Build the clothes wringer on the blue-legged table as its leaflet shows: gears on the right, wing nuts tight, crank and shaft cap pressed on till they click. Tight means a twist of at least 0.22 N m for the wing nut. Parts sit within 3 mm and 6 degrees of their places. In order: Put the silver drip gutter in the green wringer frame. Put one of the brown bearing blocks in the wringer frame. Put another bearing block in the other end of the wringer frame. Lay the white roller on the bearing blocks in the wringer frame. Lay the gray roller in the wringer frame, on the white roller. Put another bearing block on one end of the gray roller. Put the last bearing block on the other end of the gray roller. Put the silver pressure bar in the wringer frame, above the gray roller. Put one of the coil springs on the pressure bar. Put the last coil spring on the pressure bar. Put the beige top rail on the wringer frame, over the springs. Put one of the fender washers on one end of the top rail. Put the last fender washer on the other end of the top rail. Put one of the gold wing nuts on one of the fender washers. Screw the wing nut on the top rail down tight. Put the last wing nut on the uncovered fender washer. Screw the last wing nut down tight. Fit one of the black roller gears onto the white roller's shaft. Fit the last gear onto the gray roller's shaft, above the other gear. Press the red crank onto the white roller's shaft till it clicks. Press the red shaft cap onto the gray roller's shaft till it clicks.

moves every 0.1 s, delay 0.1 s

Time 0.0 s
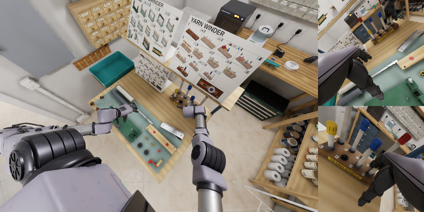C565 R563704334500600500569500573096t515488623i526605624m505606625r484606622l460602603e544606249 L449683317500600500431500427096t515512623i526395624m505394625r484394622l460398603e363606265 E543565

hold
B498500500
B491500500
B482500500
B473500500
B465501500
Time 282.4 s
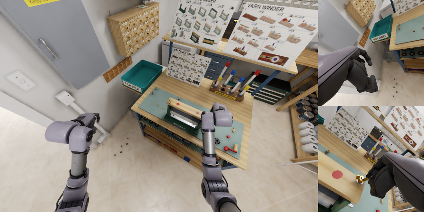C555 R589652338510598519547479586000t521544580i521552626m505544574r489540566l473537560e560647238 L411640312497600504513504401018t516476608i523431610m505456574r489460566l473462560e413647225 E500555

R486501486i500494498
R481501494
R480501502
R482500511i500494498
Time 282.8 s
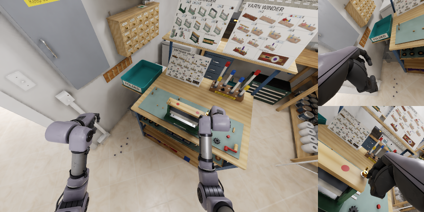C555 R583653334510598519547479586000t521544580i521550625m505544574r489540566l473537560e556649234 L411640312497600504513504401018t516476608i523431610m505456574r489460566l473462560e413647225 E500555

R488500517
R497499520
R505500519
R513500515i500503501
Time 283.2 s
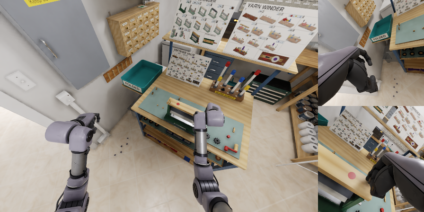C555 R580653340510598518547479586000t521544580i520543623m505544574r489540566l473537560e551647238 L411640312497600504513504401018t516476608i523431610m505456574r489460566l473462560e413647225 E500555

R518500509
R520499500i500506502
R518499492i501507503
R514500485i501507503
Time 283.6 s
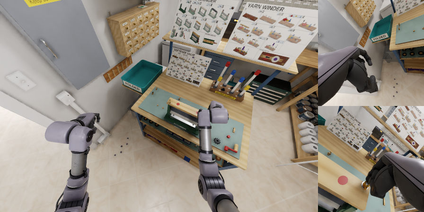C555 R586653343509598519547479586000t521544580i520544623m505544574r489540566l473537560e557645241 L411640312497600504513504401018t516476608i523431610m505456574r489460566l473462560e413647225 E500555

R507501480i500506502
R498501480
R490501483i500499499
R484501490i499494498
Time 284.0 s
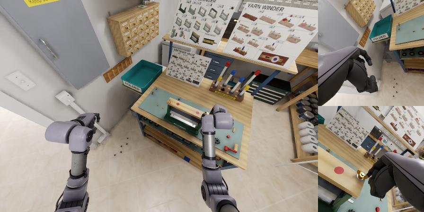C555 R588653336510598519547479586000t521544580i521556627m505544574r489540566l473537560e560648235 L411640312497600504513504401018t516476608i523431610m505456574r489460566l473462560e413647225 E500555

R480501497i499491497
R481501506i499490497
R483500512i499490497
R490500510i499492497
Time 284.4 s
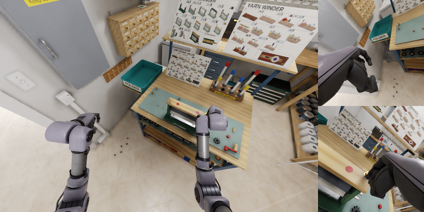C555 R581653335510598519547479586000t521544580i520546624m505544574r489540566l473537560e553649234 L411640311497600504513504401018t516476608i523431610m505456574r489460566l473462560e413647225 E500555

Ri499492496
R500500501i500497498
Ri500505502
Ri501508504
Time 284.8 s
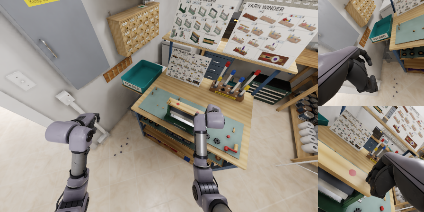C555 R579653337510598519547479586000t521544580i520539620m505544574r489540566l473537560e550648236 L411640312497600504513504401018t516476608i523431610m505456574r489460566l473462560e413647225 E500555

hold
Ri500506503
hold
Ri500505502
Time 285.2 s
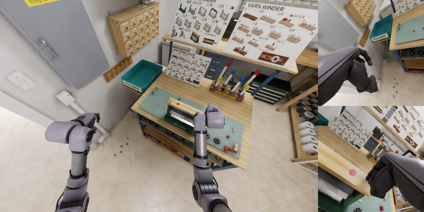C555 R579653337509598519546479586000t521544580i520544623m505544574r489540566l473537560e550648236 L411640312497600504513504401018t516476608i523431610m505456574r489460566l473462560e413647225 E500555

R502499500
Ri500505502
Ri501506502
R502500504i501507502
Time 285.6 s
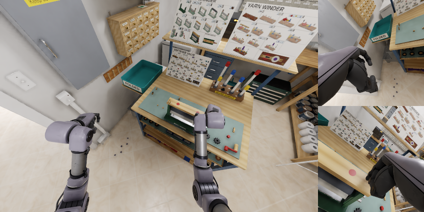C555 R579653337510598519546479586000t521544580i520545624m505544574r489540566l473537560e550648236 L411640312497600504513504401018t516476608i523431610m505456574r489460566l473462560e413647225 E500555

R502500508
R503499511
R505499511i501507502
R506499509
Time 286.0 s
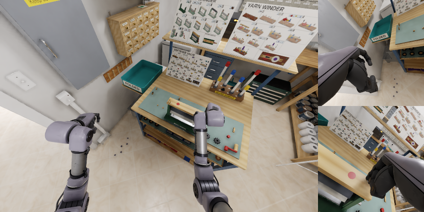C555 R580653340509598518546479586000t521544580i520545624m505544574r489540566l473537560e551647238 L411640312497600504513504401018t516476608i523431610m505456574r489460566l473462560e413647225 E500555

R507499508
R505499506
hold
R502499502i501508503
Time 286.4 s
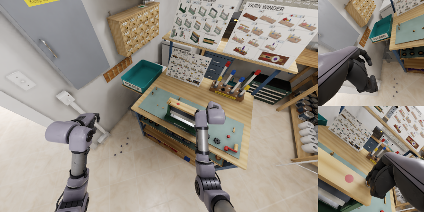C555 R581653342509598518547479586000t521544580i520543623m505544574r489540566l473537560e553646240 L411640311497600504513504401018t516476608i523431610m505456574r489460566l473462560e413647225 E500555

Ri501509503
Ri501510503
R503499502i501511504
R505499503
R507499504i501511504
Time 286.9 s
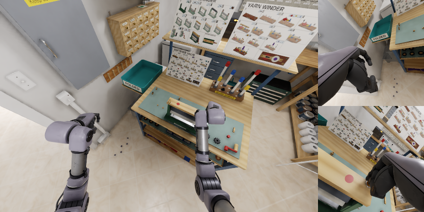C555 R581653342509598519547479586000t521544580i520543623m505544574r489540566l473537560e553646241 L411640311497600504513504401018t516476608i523431610m505456574r489460566l473462560e413647225 E500555

R508499503500500499500i501513504
R507499502i501515505
Ri501517506
Ri502518506
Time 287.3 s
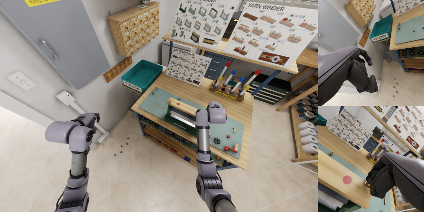C555 R583653343509598518546479586000t521544580i520542622m505544574r489540566l473537560e555645241 L411640312497600504513504401018t516476608i523431610m505456574r489460566l473462560e414647225 E500555

hold
Ri502518506
R506500502i502519506
R507500502i502520506
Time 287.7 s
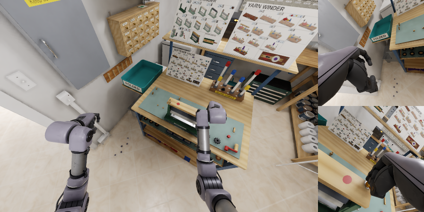C555 R583653343509598518546479586000t521544580i520543623m505544574r489540566l473537560e555645241 L411640311497600504513504401018t516476608i523431610m505456574r489460566l473462560e414647225 E500555

R508500502
Ri502519505
Ri502520505
R506499501
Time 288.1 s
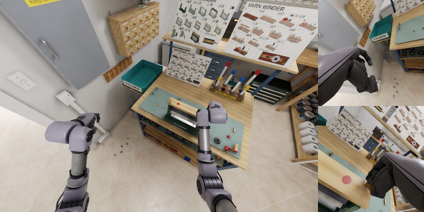C555 R583653343509598518546479586000t521544580i520545624m505544574r489540566l473537560e556645241 L411640312497600504513504401018t516476608i523431610m505456574r489460566l473462560e414647225 E500555

hold
R503498501
R497497500
R494490499
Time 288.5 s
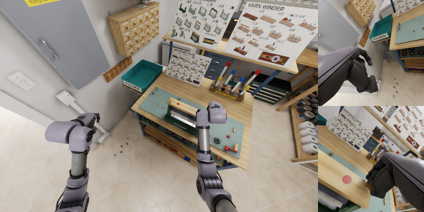C555 R583653343509598518546479586000t521544580i521551626m505544574r489540566l473537560e555645241 L411640312497600504513504401018t516476608i523431610m505456574r489460566l473462560e414647225 E500555

R495480498i501513502
R496474499i500503501
R497474499i499493498
R498482499i499491498
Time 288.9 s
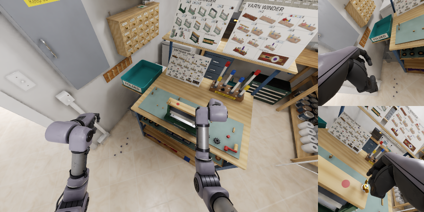C555 R581645343510598519546479586000t521544580i522560628m505544574r489540566l473537560e552644243 L411640312497600504513504401018t516476608i523431610m505456574r489460566l473462560e413647225 E500555

R500491499i499492498
Ri500495499
Ri500495498
hold
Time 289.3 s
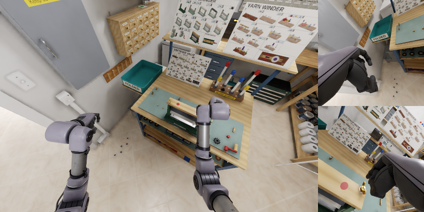C555 R580641342510598519546479586000t521544580i521550625m505544574r489540566l473537560e552643245 L411640312497600504513504401018t516476608i523431610m505456574r489460566l473462560e413647225 E500555

Rt500500502i500501501m500500501
Rt499498518i501517505m500501512
Rt497481538i503534505m500510532
Rt495458540i504543501m500539546
Rt496449522i504537496m500559535
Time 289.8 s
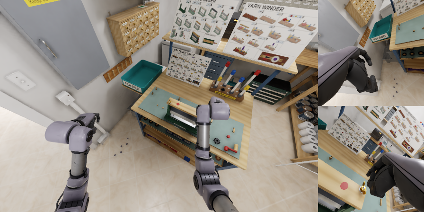C555 R581641342510598519546479586000t520541601i522566629m505545590r489540566l473537560e552643245 L411640312497600504513504401018t516476608i523431610m505456574r489460566l473462560e413647225 E500555

Rt498467505m500549515
Rt499483498i501513496m500524502
Ri501509497m500508499
Rt500495499m500503500
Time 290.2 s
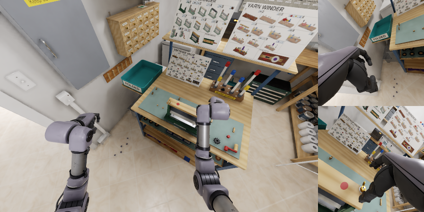C555 R581641342510598519546479586094t515492624i525599627m505603625r489540566l473537560e552643245 L411640312497600504513504401018t516476608i523431610m505456574r489460566l473462560e413647225 E500555

hold
hold
hold
R509507491498499501500t500503501i500499500m500496500
R519515481496498502500t500507502i500496500m500493500
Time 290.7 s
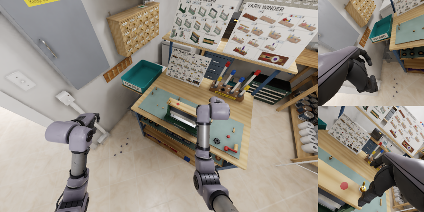C555 R581641342510598518546479586096t515488623i525601626m505606625r489540566l473537560e552643245 L411640312497600504513504401018t516476608i523431610m505456574r489460566l473462560e413647225 E500555

R527524474495497502500t500510501i499494499m500490500
R528530473496497502500t500511501i500496499m500490500
R528535473496498502500t500510500i500497498m500490500
R527538474497498502500t499510500i500495499m500490500
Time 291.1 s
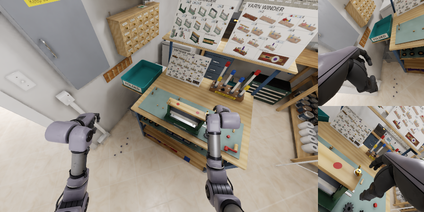C555 R591652331507599513543486589078t516500625i525593626m505594625r489540566l473537560e565648236 L411640312497600504513504401018t516476608i523431610m505456574r489460566l473462560e413647225 E500555

R527539476497498502500t499503500i500498500m500495500
R526539476497499502500t500503500i500496500m500496500
R526540476497498502500t500499500i500499500m500499500
R525540476496497502500t500504500i500498500m500497500r500500498l500500498
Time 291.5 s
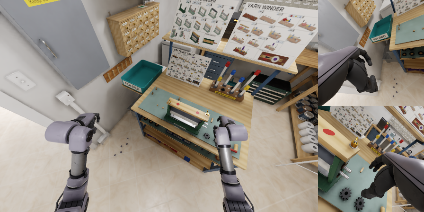C555 R602669321504600508542491591066t515506625i524588626m505586625r489540566l473537560e580650220 L411640312497600504513504401018t516476608i523431610m505456574r489460566l473462560e413647225 E500555

R525540476496497502500t500500499m500499500r500500499l500501500
R524540476496498501500t500499500i500500499
R522537477496498501500t500504500i500497500m500498500l500500499
R518530482497498501500t500502500i500499500m500501500r500500501l500499500
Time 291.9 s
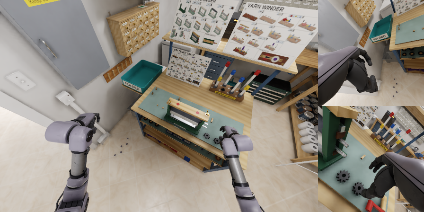C555 R613686310501600502538498592065t515506625i524587625m505585625r489540565l473538559e592648207 L411640312497600504513504401018t516476608i523431610m505456574r489460566l473462560e413647225 E500555

R510516490t500501500i500498500m500499500
R504506496m500501500l500500501
R500500500
hold
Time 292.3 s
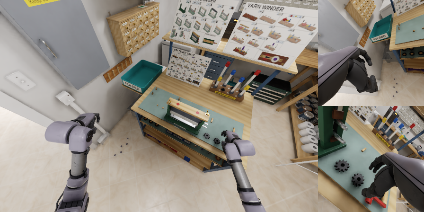C555 R616692307500600500537500593061t515509625i524585625m505585625r489540566l473537559e596646203 L411640312497600504513504401018t516476608i523431610m505456574r489460566l473462560e413647225 E500555

hold
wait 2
R499500500
hold
hold
